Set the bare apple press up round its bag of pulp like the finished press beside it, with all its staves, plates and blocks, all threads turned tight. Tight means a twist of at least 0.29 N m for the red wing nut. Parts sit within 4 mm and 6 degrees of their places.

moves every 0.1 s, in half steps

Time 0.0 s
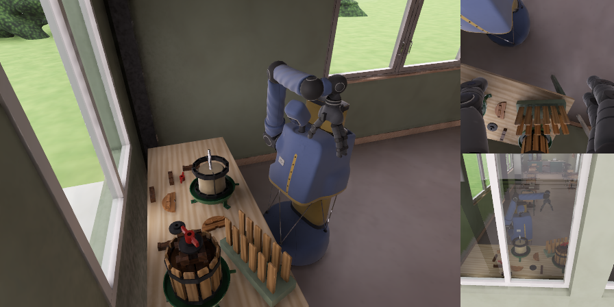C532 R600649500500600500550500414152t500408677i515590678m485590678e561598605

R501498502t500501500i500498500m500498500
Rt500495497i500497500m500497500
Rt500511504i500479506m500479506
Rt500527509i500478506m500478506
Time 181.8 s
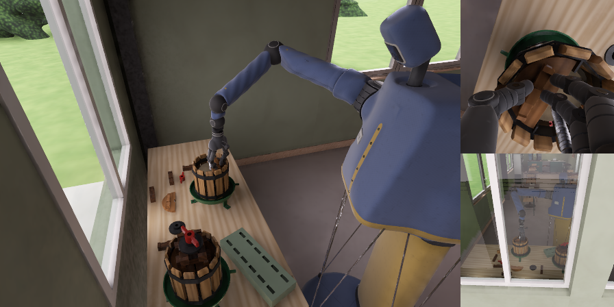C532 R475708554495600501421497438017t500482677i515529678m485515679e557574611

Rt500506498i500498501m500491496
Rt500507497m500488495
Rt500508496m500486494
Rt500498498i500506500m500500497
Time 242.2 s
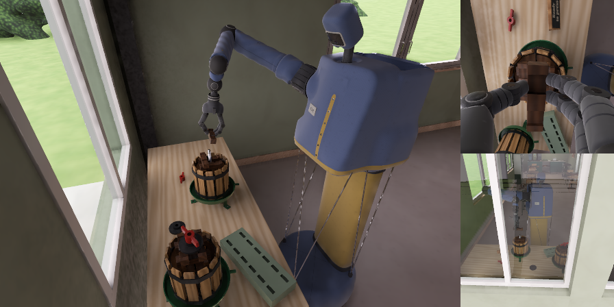C532 R468667568486599498597514520024t500476676i515522678m485522678e497559673

R515604481e466548486
R505604494497496500500e475558497
R504586499e482562503
R504562499
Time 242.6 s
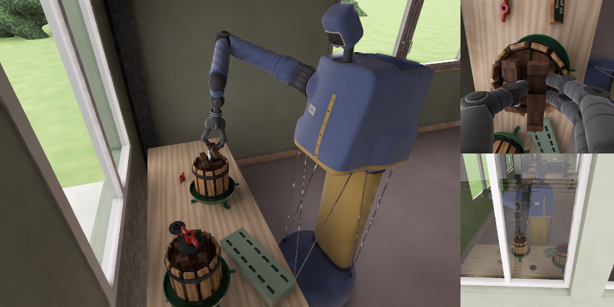C532 R470688566487599497596514525024t500476676i515522678m485522678e490568669

R505532496
hold
hold
hold
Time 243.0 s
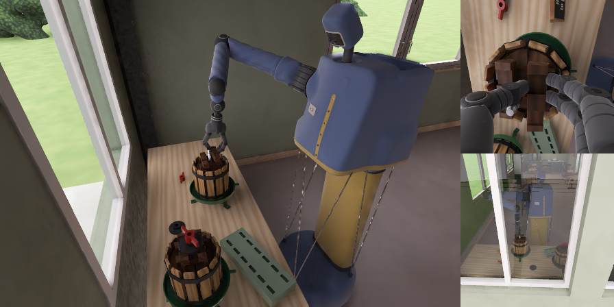C532 R470692565487599496596514525024t500476676i515522678m485522678e489571669

hold
hold
R503498500i500478492m500478491
hold
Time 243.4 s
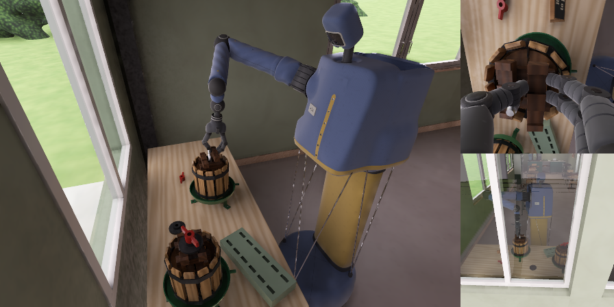C532 R470692565487599496596514525024t500476676i515522678m485522678e489572669

R504498499
hold
hold
hold
R504510492500502497500
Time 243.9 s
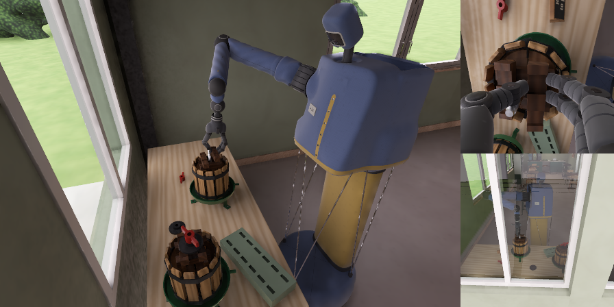C532 R470692565487599496596514525024t500476676i515522678m485522678e489572669

R506520485500504497500
R506522488500504497500
R504514495
R504506499
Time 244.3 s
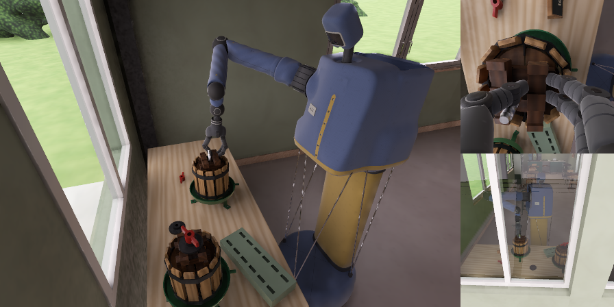C532 R470697564489599497597512523024t500476676i515522678m485522678e486573666

R507502500
R503500498503500490500
R498500497505500481500
R494502495504500479500
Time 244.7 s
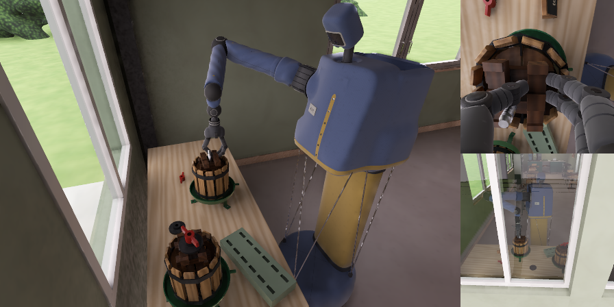C532 R470698564497600499597503523024t500476676i515522678m485522678e485574664

R495504496502498486500
hold
R502498499502500499500
hold
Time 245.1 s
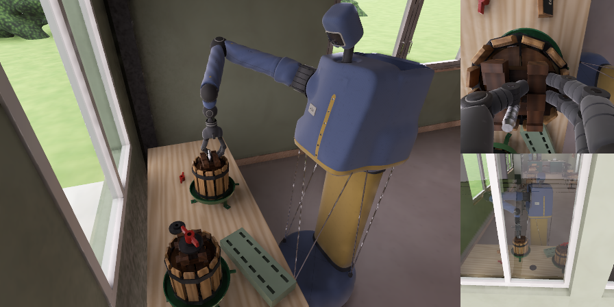C532 R470698564502600500597498523023t500476676i515522678m485522678e483574663

hold
Rt500520492i500483494m500483493
R503496500t500507498i500494498m500494498
R503494500t500499500i500501500m500501500
Rt500498500i500502500m500502500
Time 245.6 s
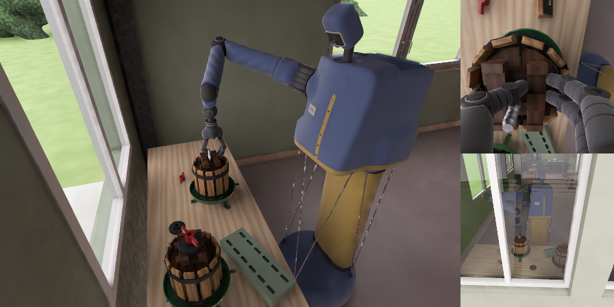C532 R470698564502600500597498523026t500474676i515523678m485523678e483574663

R503494498t500497500i500503500m500503500
R503488498t500497500i500504500m500504500
R503472498t500492500i500509500m500508500e509486508
R503450498t500494500e514476512
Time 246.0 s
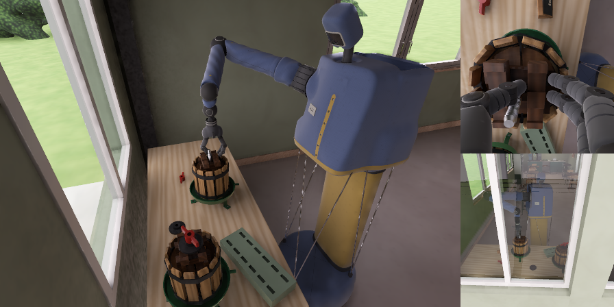C532 R470696564502600500597498523036t500470676i515528678m485528678e484572663

R502422496m500505500e520466513
R497402492500502500500e522456509
R485398477500504500500t500499500
R469410456502506499500
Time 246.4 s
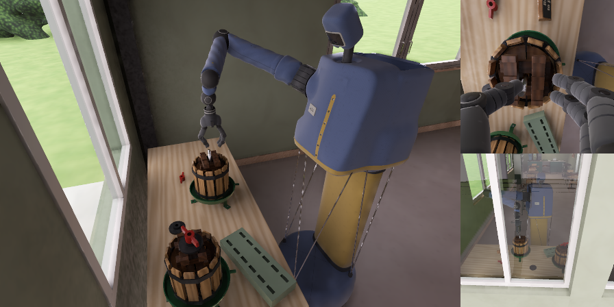C532 R468678562501600499598499522045t500466676i515533678m485533678e488563664

R451446437502508499500
R438480419502508499500e457478422
R434512414e450494412
R434528414500504500500e450506412
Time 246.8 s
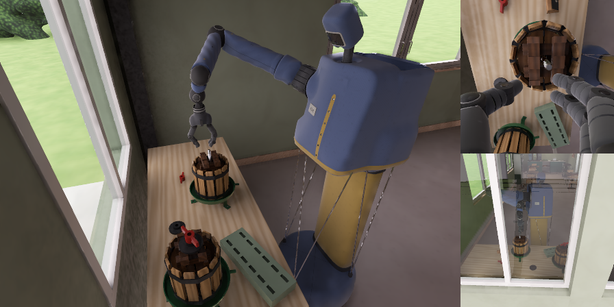C532 R456672547503600500598497517045t500465676i515533678m485533678e480557647

R436538420498504501500e454516417
R437540422500506503500
R441546424500506503500
R441552424
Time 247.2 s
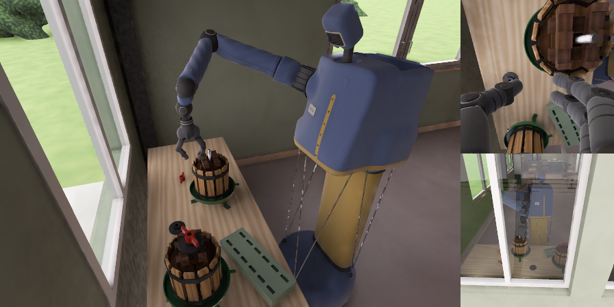C532 R443681531503600501599497514045t500465676i515533678m485533678e470560628

R443560425498504504500
R445564431500506503500e466542420
R450572435498506501500e469548423
R452574438498506501500e472552428
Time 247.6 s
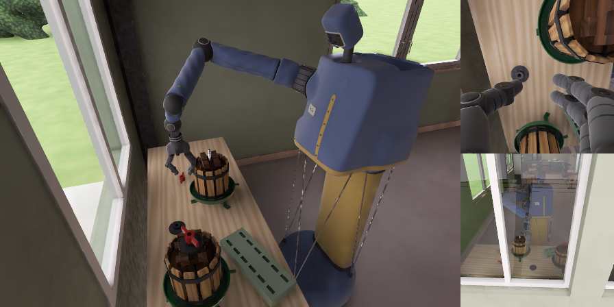C532 R431695516504600501599496510045t500465676i515533678m485533678e463568610

R457582445498506504500e475560431
R462588451498506504500e477566434
R467596457500506503500e480570437
R469598463500506503500e483572442
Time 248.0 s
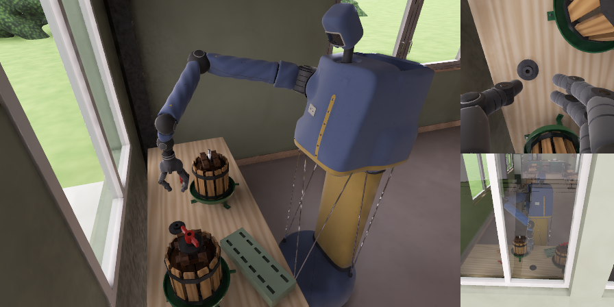C532 R422713505504600500600496506045t500465676i515533678m485533678e458580595

R474602467500506503500e487576450
R479604473e489580450
R484608479500504503500e491580459
R489608486500506503500e495580461
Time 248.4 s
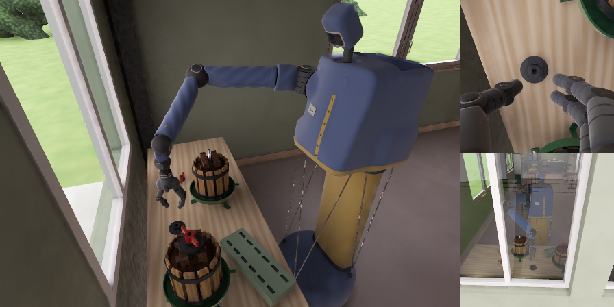C532 R417734499503600501600496503045t500465676i515533678m485533678e456595584

R493610490500506503500
R496606495500504503500
R500584497
R503560500498502501500
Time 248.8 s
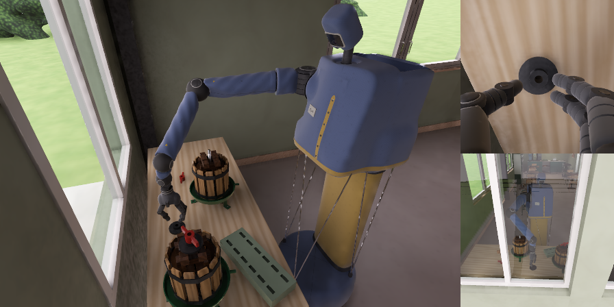C532 R416756497503600501600497500045t500465676i515533678m485533678e456610578

R503530500
hold
hold
hold
